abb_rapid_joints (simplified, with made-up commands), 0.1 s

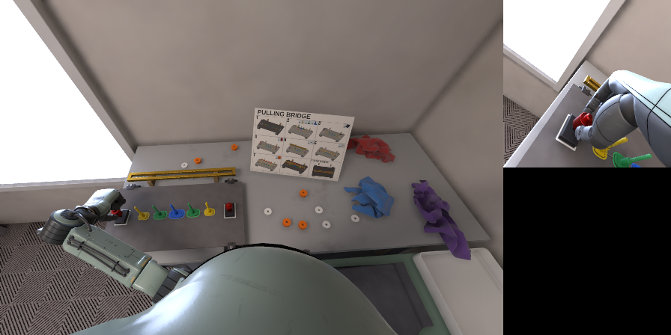R joints -75 25 87 -36 -87 54, 355 582 98, 11 4 -99, 96 26 11, 11, tips 20 34 149, 21 76 150, 8 54 76, -13 52 68. Torso joints 715. Base. Head 10 53. Camera 103 13 828, 60 10 -80, 17 -98 0
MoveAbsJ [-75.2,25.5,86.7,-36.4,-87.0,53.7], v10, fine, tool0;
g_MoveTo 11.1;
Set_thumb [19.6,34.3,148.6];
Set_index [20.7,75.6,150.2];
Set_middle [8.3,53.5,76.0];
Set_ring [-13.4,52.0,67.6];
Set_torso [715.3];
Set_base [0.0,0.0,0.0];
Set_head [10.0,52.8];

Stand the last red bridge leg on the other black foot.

MoveAbsJ [-75.3,25.0,85.7,-36.4,-85.7,54.6], v60, fine, tool0;
g_MoveTo 0.0;
Set_thumb [21.9,50.3,144.6];
Set_index [23.5,61.9,145.5];
Set_middle [8.3,53.5,75.9];
Set_ring [-13.4,52.1,67.6];
Set_head [9.9,52.8];
